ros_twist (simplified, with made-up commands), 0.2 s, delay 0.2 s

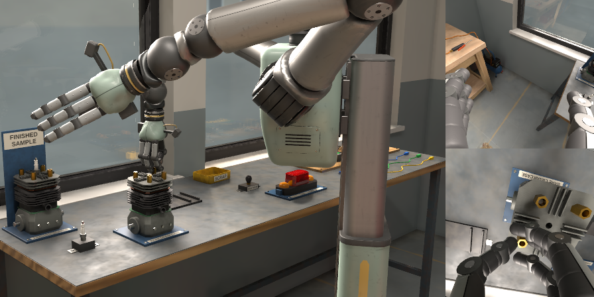R 507 -282 201, 1 0 -100, 30 95 0, 13, tips 0 -12 144, 23 -3 141, 0 18 148, -23 -3 141. L 471 420 469, 86 -7 -50, -8 -100 0, 126, tips 0 76 145, 23 -74 147, 0 -74 147, -23 -74 147. Base. Camera -1 1462 661, 16 -96 -22, -99 -17 1

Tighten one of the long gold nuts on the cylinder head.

right_twist: {linear: {x: 0.001, y: 0.005, z: 0.001}, angular: {x: 0.00, y: 0.01, z: -0.01}}
right_gripper: {position: 0.028}
right_thumb: {thumb_x: 0.000, thumb_y: -0.040, thumb_z: 0.002}
right_index: {index_x: 0.000, index_y: 0.054, index_z: 0.014}
right_middle: {middle_x: 0.000, middle_y: 0.007, middle_z: 0.002}
right_ring: {ring_x: 0.000, ring_y: 0.057, ring_z: 0.014}
left_twist: {linear: {x: 0.000, y: 0.000, z: 0.000}, angular: {x: 0.00, y: 0.00, z: 0.00}}
left_gripper: {position: 0.126}
left_thumb: {thumb_x: 0.000, thumb_y: 0.000, thumb_z: 0.000}
left_index: {index_x: 0.000, index_y: 0.000, index_z: 0.000}
left_middle: {middle_x: 0.000, middle_y: 0.000, middle_z: 0.000}
left_ring: {ring_x: 0.000, ring_y: 0.000, ring_z: 0.000}
cmd_vel: {linear: {x: 0.000, y: 0.000}, angular: {z: 0.00}}
